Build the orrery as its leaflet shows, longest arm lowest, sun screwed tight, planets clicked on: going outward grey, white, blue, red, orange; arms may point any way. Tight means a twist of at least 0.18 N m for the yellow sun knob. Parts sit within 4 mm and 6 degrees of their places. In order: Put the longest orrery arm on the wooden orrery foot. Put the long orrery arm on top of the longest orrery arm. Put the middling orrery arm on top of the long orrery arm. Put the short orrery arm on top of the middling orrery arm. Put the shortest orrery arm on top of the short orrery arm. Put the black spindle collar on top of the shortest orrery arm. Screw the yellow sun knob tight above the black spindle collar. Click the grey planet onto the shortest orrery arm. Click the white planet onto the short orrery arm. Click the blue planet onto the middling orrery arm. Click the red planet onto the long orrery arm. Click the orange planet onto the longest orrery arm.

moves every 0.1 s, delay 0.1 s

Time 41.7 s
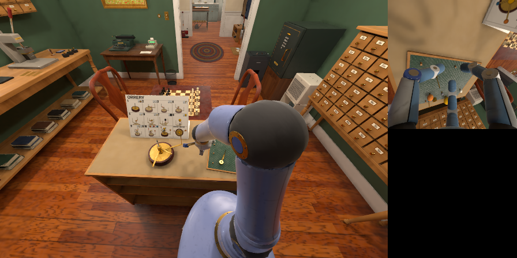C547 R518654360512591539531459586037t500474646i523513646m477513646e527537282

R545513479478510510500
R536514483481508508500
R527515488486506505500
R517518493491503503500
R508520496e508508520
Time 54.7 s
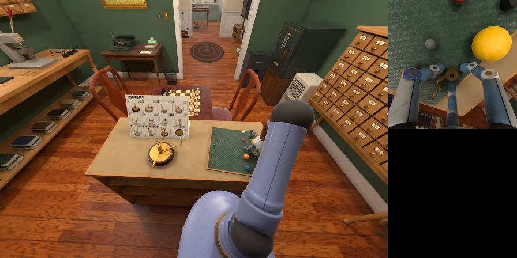C547 R599680364500600499600500494037t500473646i523513647m477513647e565560316

Rt500502500i497498500m503499500
Rt500504500i495497500m505497500
Rt500504500
Rt500504501i495497500m505497500
Rt500504501i495497500m505497500
Rt500505500i495497500m505497500
Rt500506499i495497499m501499499
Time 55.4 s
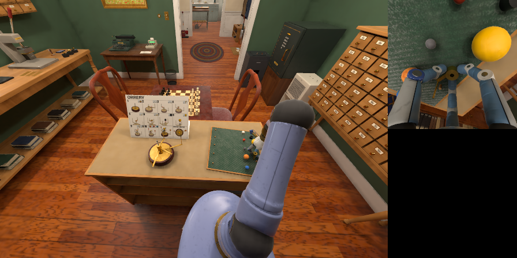C547 R599680364500600499600500494024t500479647i517510647m483510647e565560316

Rt500505498i494497497m506497497
Rt500512494i484491491m516491491
R500500500t500519490i476486484m525485484
R500498500t500522488i474484481m527484481
R500489500
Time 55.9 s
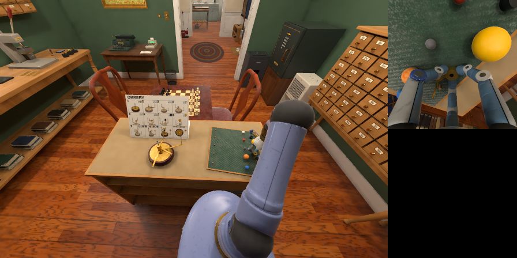C547 R599680364500600499600500494019t500482646i514509647m485509646e565560316

R498477500m526485482
R491463500500499500500
R482454500500497500500
R464458500500494500500
R448469500499492500500
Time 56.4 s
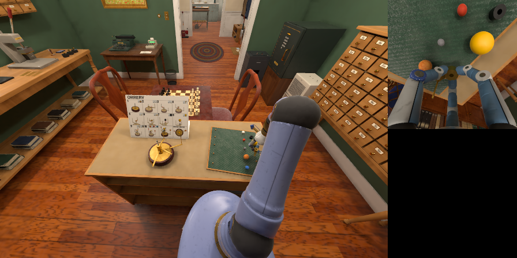C547 R596666364500600500600500496018t500482646i513509646m486509646e560553310

R438478500499491500500
R435483500499491500500
R434485500500490501500
R433485500500490501500
R434485500499490501500
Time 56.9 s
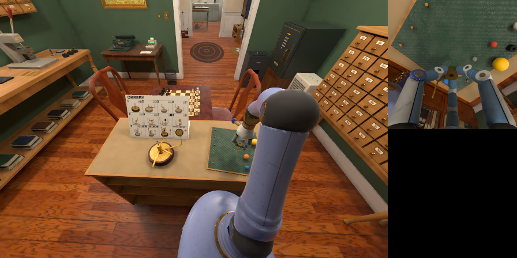C547 R565654364500600500599500512018t500482646i513509646m486509646e545543300

R434486500499490500500
R433486501500490500500
R434485500500491501500
R434485500499491501500
R434486500499490501500
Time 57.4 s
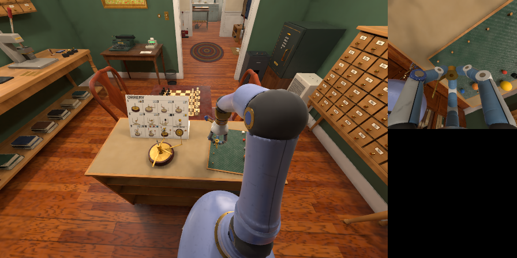C547 R530646364501600500596499529018t500482646i513509646m486509646e535540294

R435486501500490501500i476483482m525484482
R434485501500490501500
R434485501500490501500
R435486501500490500500
R435485500500490501500
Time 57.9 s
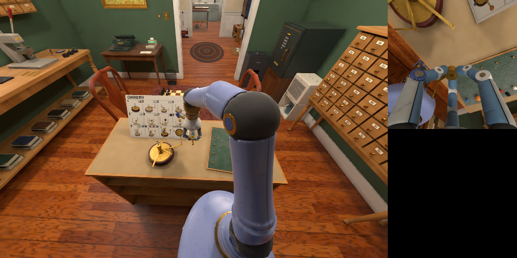C547 R495639365500600499589500546018t500482646i514508646m486509646e525542296

R434485500500491501500
R434486501500491501500
R437487501500491501500
R445491501501492501500
R457497500501493501500
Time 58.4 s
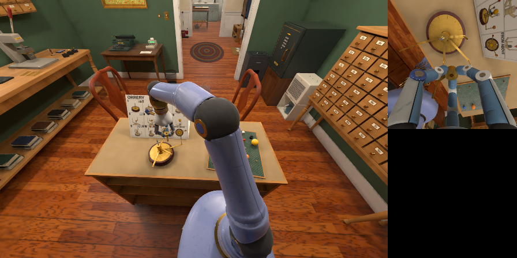C547 R460631365500600499580500560018t500482646i514508646m486509646e511551303

R473507500
R487514500500498500500
R496512500
hold
Rm524484483
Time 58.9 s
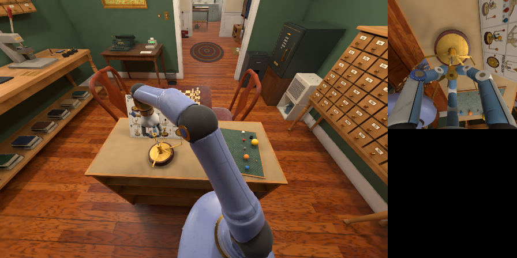C547 R447634365501600499575500566018t500482646i514508646m486509646e503557306

R500499500500500501500
hold
hold
hold
R501508500e504501504
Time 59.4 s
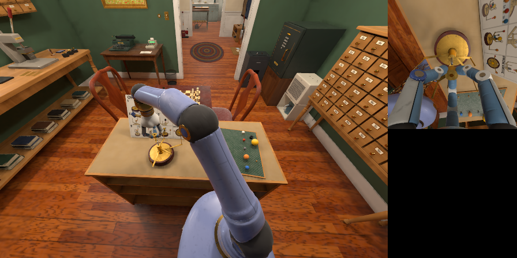C547 R447635365500600500575501566018t500482646i514508646m486509646e503557306

R502516499499500501500e504502505
R502520500499500502500
R501518500
R500514499
R500511500
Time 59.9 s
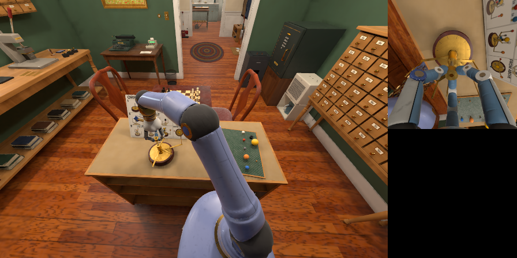C547 R447643365498600499575502566018t500482646i514508646m486508646e504558308

R500510500
R500510500
R500515500
R500520500
R500518500
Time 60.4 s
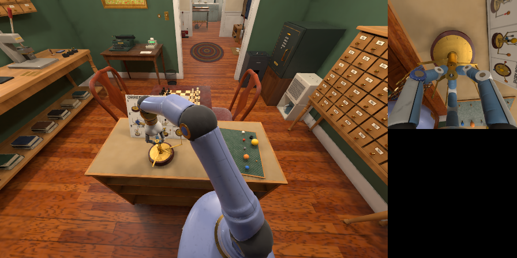C547 R447650365498600499575502566018t500482646i513508646m485508646e503560310

R500512500
R500506500
hold
R500501500
hold
Rt500517492i482487488m518487489
R500500500t500506498i493495497m507495497
R500499500t500499500i501500500m499500500
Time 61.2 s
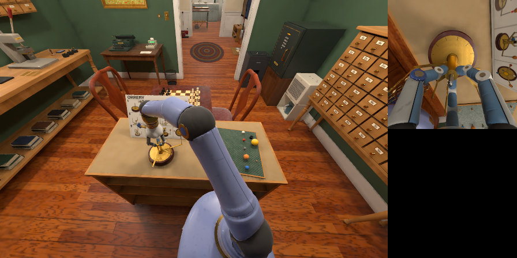C547 R447654365498600499575502566018t500482647i514508646m485508646e502561311

Rt500499500i501501500m499501500
R500498500t500498499i501501499m499501499
R500489500t500498499i502501499m499501499
R501478500t500495500i506503500m495503500
R506465501501500501500t500495500m494503500
R513458503502500503500t500497500m495502500
